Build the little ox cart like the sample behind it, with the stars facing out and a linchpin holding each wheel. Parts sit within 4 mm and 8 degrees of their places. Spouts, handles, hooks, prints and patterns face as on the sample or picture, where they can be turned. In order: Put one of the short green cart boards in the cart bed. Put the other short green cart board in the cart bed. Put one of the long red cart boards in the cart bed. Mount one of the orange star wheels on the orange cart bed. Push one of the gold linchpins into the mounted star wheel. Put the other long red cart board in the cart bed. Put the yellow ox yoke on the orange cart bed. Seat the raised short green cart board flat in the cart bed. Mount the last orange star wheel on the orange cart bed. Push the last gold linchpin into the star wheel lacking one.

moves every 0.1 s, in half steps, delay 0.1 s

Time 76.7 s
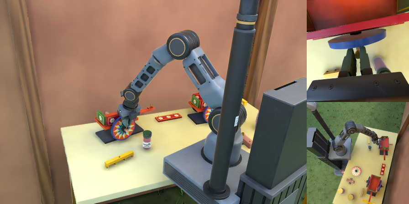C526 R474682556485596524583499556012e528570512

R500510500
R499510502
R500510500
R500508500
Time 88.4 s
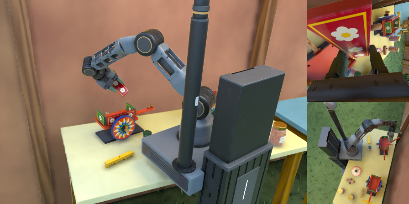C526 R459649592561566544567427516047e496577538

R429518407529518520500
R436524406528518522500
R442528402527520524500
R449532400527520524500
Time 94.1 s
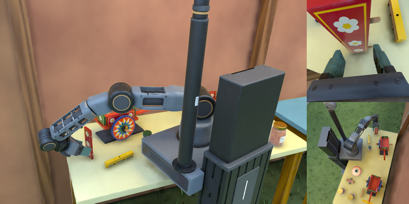C526 R430695521559559556571496430062e472622502

R477494478465458484500
R475496486464456483500
R478498491464454482500
R480500496464454482500
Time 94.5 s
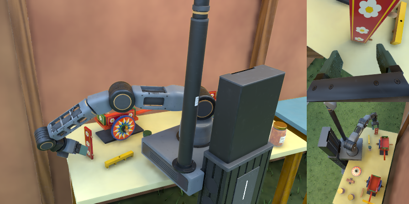C526 R425694516549567556586473457074e473619500

R482498502464456482500
R483498504464456482500
R484498507464454482500
R484498509464454482500
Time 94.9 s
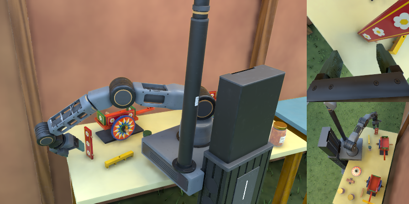C526 R420694516540576552589454498074e473615501

R485496511464454482500
R485498511464454483500
R487498512464454483500
R489498513463454485500
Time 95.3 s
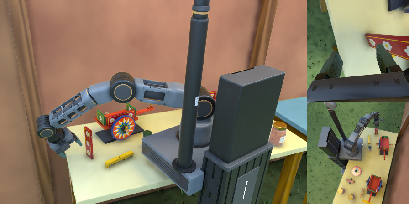C526 R417693518534584542575448541074e474611505

R490498513463454485500
R491496518464452488500
R490496520465452490500
R493496519464452492500
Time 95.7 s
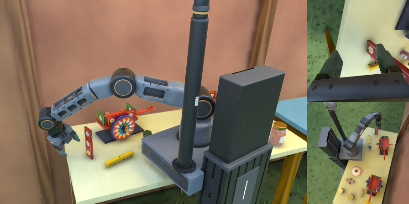C526 R415693521531591529549459577074e474608509

R495498517464450492500
R495498517464450494500
R496498520465452497500
R496498520464450499500
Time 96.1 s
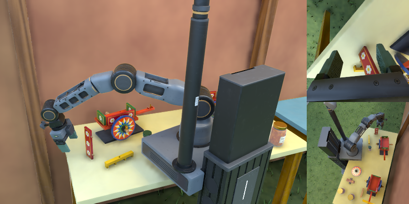C526 R413692525528595514515481597074e475606515

R498498521465450501500
R498500521466450504500
R499500519465450506500
R501500520465450508500
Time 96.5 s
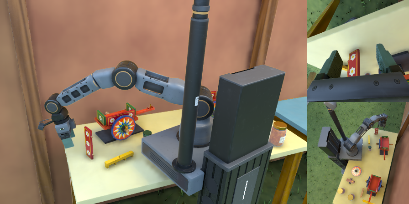C526 R413692529525597498478508597074e475605521

R503500520467450508500
R503502519468450511500
R503502519469448513500
R504502517469448513500
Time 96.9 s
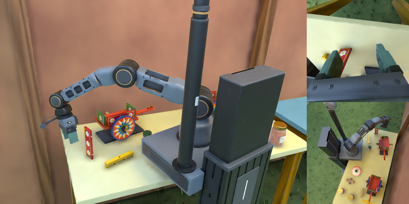C526 R413692533522596481443528577074e476606528

R507502516468450515500
R509502514470450516500
R515502512470450516500
R515502510470450516500
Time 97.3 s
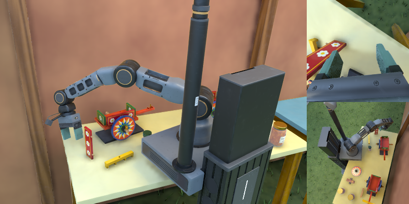C526 R414693537521592467416534542074e477608533

R518504509470450516500
R519504506470448516500
R523502501470448516500
R526498500471448514500
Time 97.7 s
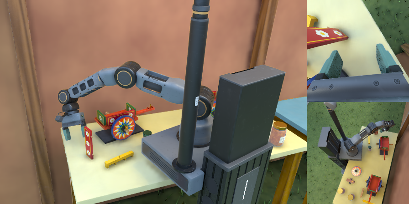C526 R418693538525586455404528500074e477611537

R530498499471448512500
R532502500470450510500
R532504500470450510500
R529502498473454509500
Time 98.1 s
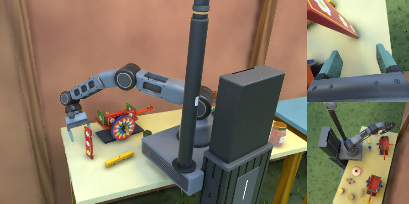C526 R425693538536577448410514459074e477614539

R522500498481464505500
R513498499488476504500
R506498500493488502500
R503498499498496499500
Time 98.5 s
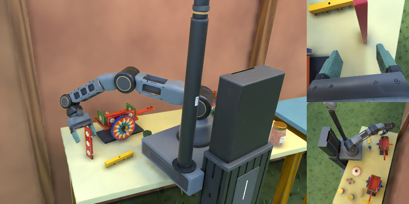C526 R429693538546571447424501435074e476618539

hold
R500500500
R500500500
R497500492
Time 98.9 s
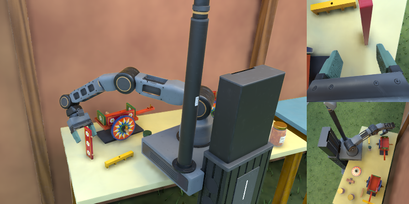C526 R430693538547571448426500433074e476618539

R491500484500500500460
R490500477500500500460
R491500473500500500460
R503500475
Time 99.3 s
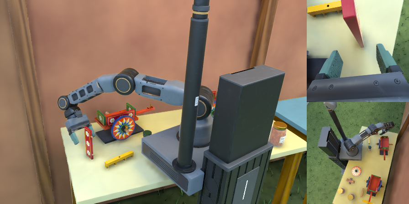C526 R428693534547571447426500433073e476619537

R513500477500500500463
R516498481
R512498485500500500460
R508500490500500500460
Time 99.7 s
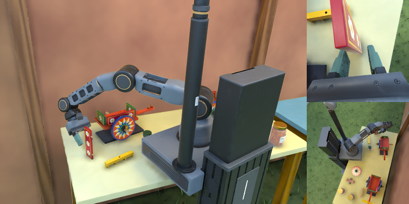C526 R430693529548571448426500433037e476614535

R504500495
hold
hold
hold
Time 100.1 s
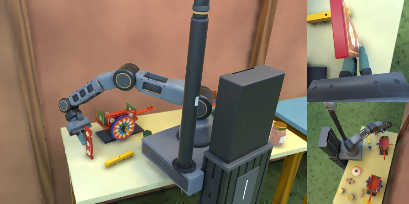C526 R431693528547571448426500433009e476612534

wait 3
R499492502
R499480504
R494456510
R490432520
